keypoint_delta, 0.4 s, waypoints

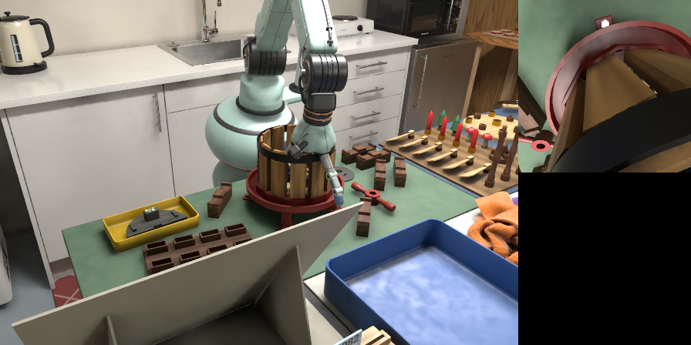R 106 482 880, -8 99 11, -49 -13 86, 102, tips 0 -112 126, 28 16 147, -28 17 147. Base. Camera 576, 0 47 88, 100 1 0

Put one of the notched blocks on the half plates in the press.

R500389499502501497497500504t500501500i500500500m501500500 B500500500
